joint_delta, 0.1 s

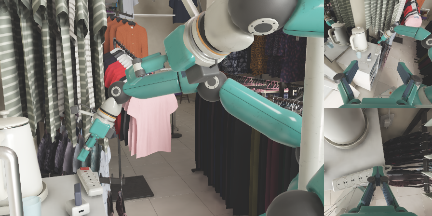R joints -16 56 51 -6 49 155, 715 -4 68, 41 34 -84, 64 -77 0, 0. L joints 26 -47 124 43 61 112, 294 239 349, 82 -43 -39, -45 -89 5, 96. Torso joints 540. Camera 25 700 386, 49 -86 -17, -87 -49 -2

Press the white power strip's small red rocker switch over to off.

R503519499500480499500 L500500500501501499500
